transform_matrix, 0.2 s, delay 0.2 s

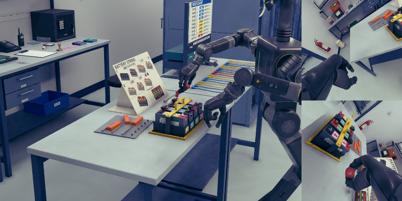R 378 -369 135, 22 -21 -95, 70 71 0, 28, tips 15 25 125, 25 67 126, 6 68 126, -10 41 60, -22 40 54. L 365 371 202, 0 0 -100, -99 17 0, 6, tips 16 -32 124, 16 -62 126, 6 -43 74, -10 -40 66, -22 -39 59. Base. Camera 680 1857 792, -5 -95 -31, -100 5 0
right matrix: -0.679 0.701 0.218 0.378 0.668 0.713 -0.211 -0.369 -0.304 0.003 -0.953 0.135; gripper: 0.028; thumb: 0.015 0.025 0.125; index: 0.025 0.067 0.126; middle: 0.006 0.068 0.126; ring: -0.010 0.041 0.060; little: -0.022 0.040 0.054
left matrix: -0.166 -0.986 -0.002 0.365 -0.986 0.166 -0.002 0.371 0.002 0.001 -1.000 0.202; gripper: 0.006; thumb: 0.016 -0.032 0.124; index: 0.016 -0.062 0.126; middle: 0.006 -0.043 0.074; ring: -0.010 -0.040 0.066; little: -0.022 -0.039 0.059
base: 0.000 0.000 0.000

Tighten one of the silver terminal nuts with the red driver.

right matrix: -0.678 0.702 0.218 0.426 0.669 0.712 -0.213 -0.417 -0.304 0.002 -0.953 0.186; gripper: 0.013; thumb: 0.016 0.033 0.123; index: 0.024 0.062 0.125; middle: 0.006 0.063 0.124; ring: -0.010 0.042 0.060; little: -0.021 0.040 0.054
left thumb: 0.015 -0.032 0.124; little: -0.021 -0.039 0.059
